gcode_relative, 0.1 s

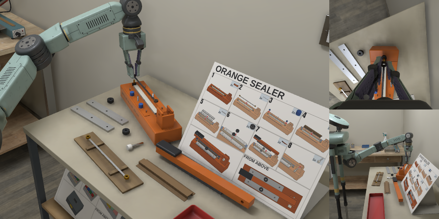R 828 0 951, -4 -10 -99, 92 -39 0, 12. Base. Camera -86 -970 1630, 63 56 -53, 68 -73 3

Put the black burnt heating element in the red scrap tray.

G91 G1 X-4.5 Y-7.0 Z12.8 A0.1 B-0.2 C0.3 S0.1
